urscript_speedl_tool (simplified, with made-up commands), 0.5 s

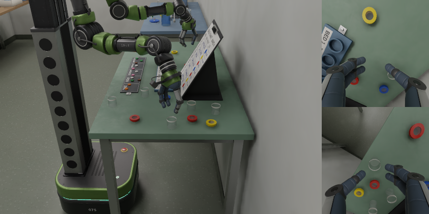R 28 558 989, 0 100 0, -59 0 81, 44, tips 0 -31 146, 12 30 147, -12 30 147. L 160 558 1785, 0 100 0, 88 0 47, 44, tips 0 31 145, 12 -30 147, -12 -30 147. Base. Camera 655, -1 49 87, 100 2 0

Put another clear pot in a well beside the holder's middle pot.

right: speedl(in_tool([-0.001, -0.007, 0.063, 0.00, 0.00, 0.00]), a=5)
right: rq_move(165)
right: set_thumb([0.000, 0.000, 0.000])
right: set_index([0.000, 0.000, 0.000])
right: set_middle([0.000, 0.000, 0.000])
left: speedl(in_tool([0.001, 0.003, 0.002, 0.00, 0.00, 0.00]), a=5)
left: rq_move(166)
left: set_thumb([0.000, 0.000, 0.000])
left: set_index([0.000, 0.000, 0.000])
left: set_middle([0.000, 0.000, 0.000])
set_base([0.000, 0.001, 0.000])
